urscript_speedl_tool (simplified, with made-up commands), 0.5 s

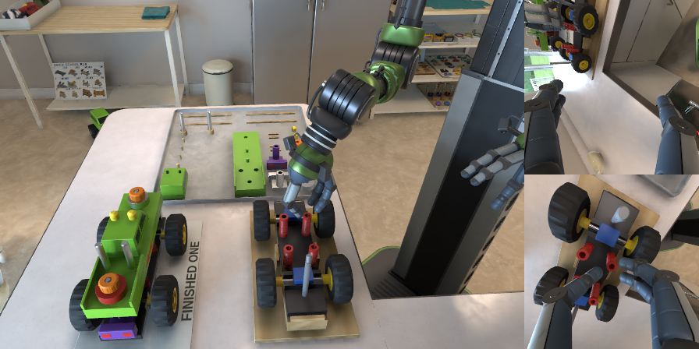R 89 519 542, 2 100 3, 83 -3 55, 23, tips 0 -21 145, 12 19 146, -12 18 146. L 426 467 533, -66 72 -23, 68 69 23, 126, tips 0 75 145, 12 -74 147, -12 -74 147. Base. Camera 1567, 0 63 78, 100 0 0

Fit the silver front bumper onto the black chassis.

right: speedl(in_tool([0.158, 0.061, -0.085, -0.01, -0.02, 0.42]), a=5)
right: rq_move(200)
right: set_thumb([0.000, 0.000, 0.000])
right: set_index([0.000, 0.000, 0.000])
right: set_middle([0.000, 0.000, 0.000])
left: speedl(in_tool([0.000, 0.000, 0.000, 0.00, 0.00, 0.00]), a=5)
left: rq_move(0)
left: set_thumb([0.000, 0.000, 0.000])
left: set_index([0.000, 0.000, 0.000])
left: set_middle([0.000, 0.000, 0.000])
set_base([0.000, 0.000, 0.000])
